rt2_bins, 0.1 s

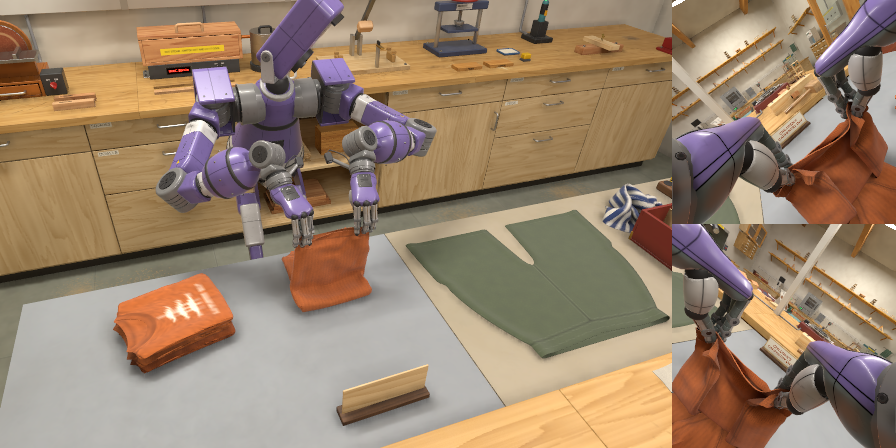R 615 -65 989, 25 6 -97, 94 23 26, 0, tips 15 39 125, 22 53 126, 4 51 126, -12 47 122. L 613 76 990, 25 -6 -97, -94 21 -26, 0, tips 16 -38 125, 22 -52 126, 3 -47 125, -13 -47 122. Base. Camera 1527 -323 1721, -76 28 -58, 33 94 2

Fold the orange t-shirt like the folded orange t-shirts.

0 134 128 129 128 128 128 255 128 128 128 128 128 128 128 128 128 128 128 128 134 128 129 128 128 128 255 128 128 128 128 128 128 128 128 128 128 128 128 128 128 128
